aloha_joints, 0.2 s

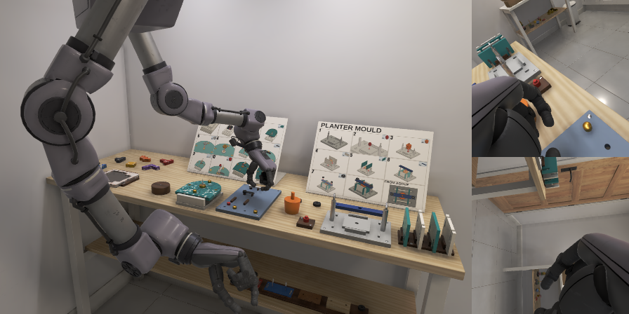R joints -40 -3 66 -122 -53 105, 118 -319 51, 6 -75 -66, 96 -14 25, 11, tips 15 28 124, 22 65 125, 5 43 74, -11 40 66, -27 38 59. L joints 14 -7 66 30 -76 -69, 438 108 75, -19 -3 -98, -39 92 5, 14, tips 15 -26 108, 23 -66 109, 5 -44 74, -11 -40 66, -27 -38 59. Torso joints 790. Base. Camera -184 -775 511, 49 82 -28, 86 -51 2
[0.249, -0.114, 1.143, 0.524, -1.322, -1.197, 0.14, 0.015, -0.026, 0.108, 0.023, -0.066, 0.109, 0.005, -0.044, 0.074, -0.011, -0.040, 0.066, -0.027, -0.038, 0.059, -0.697, -0.050, 1.155, -2.136, -0.930, 1.835, 0.12, 0.015, 0.028, 0.124, 0.022, 0.065, 0.125, 0.005, 0.043, 0.074, -0.011, 0.040, 0.066, -0.027, 0.038, 0.059, 0.790, 0.000, 0.000, 0.000]

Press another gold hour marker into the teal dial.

[0.249, -0.112, 1.145, 0.527, -1.322, -1.198, 0.15, 0.015, -0.026, 0.108, 0.022, -0.067, 0.109, 0.005, -0.044, 0.074, -0.012, -0.040, 0.066, -0.027, -0.038, 0.059, -0.696, -0.052, 1.154, -2.136, -0.931, 1.834, 0.12, 0.015, 0.027, 0.124, 0.022, 0.065, 0.126, 0.005, 0.043, 0.074, -0.011, 0.040, 0.066, -0.027, 0.038, 0.059, 0.790, -0.007, -0.007, -0.072]
